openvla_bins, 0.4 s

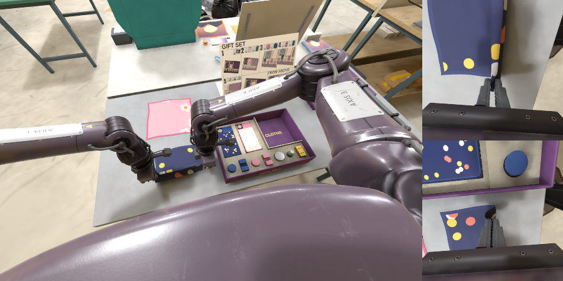R -18 89 667, 0 50 87, 24 84 -48, 2. L -231 136 645, -1 50 87, 24 84 -49, 8. Base. Head -14 60. Camera 692, 0 -50 -87

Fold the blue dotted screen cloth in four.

124 115 142 128 128 128 0 123 116 139 128 128 128 11 128 128 128 128 128
